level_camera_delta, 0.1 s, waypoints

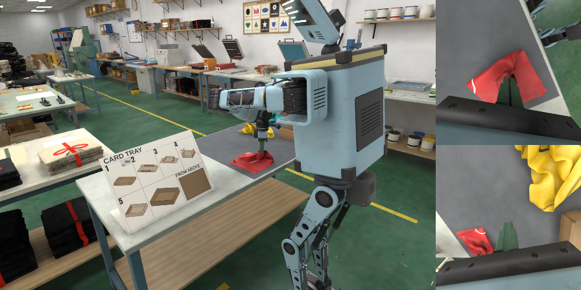R 225 526 1587, -8 98 -17, 76 17 63, 0. L 208 603 1299, -2 100 -1, -8 -1 -100, 2. Base. Camera 1474, -2 40 92, 100 5 0

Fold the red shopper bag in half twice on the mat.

R499501499 L499503501500514498504 B500500500
